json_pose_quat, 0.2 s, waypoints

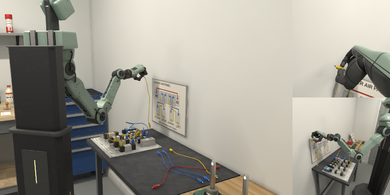R 829 -230 406, 76 -29 -58, 39 -51 77, 0, tips 24 41 129, 24 67 131, 8 54 75, -14 52 67. Base. Camera -1187 -768 651, 95 24 -19, 25 -97 0
{"arm": {"position": [0.829, -0.230, 0.406], "rotation": [0.327, 0.808, 0.373, 0.318], "gripper": 0.000, "thumb": [0.024, 0.041, 0.129], "index": [0.024, 0.067, 0.131], "middle": [0.008, 0.054, 0.075], "ring": [-0.014, 0.052, 0.067]}, "base": [0.000, 0.000, 0.000]}

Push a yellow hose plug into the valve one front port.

{"arm": {"position": [0.827, -0.229, 0.407], "rotation": [0.327, 0.809, 0.370, 0.318], "thumb": [0.025, 0.048, 0.125], "index": [0.025, 0.060, 0.127], "middle": [0.008, 0.054, 0.076], "ring": [-0.014, 0.052, 0.068]}, "base": [0.000, 0.000, 0.001]}
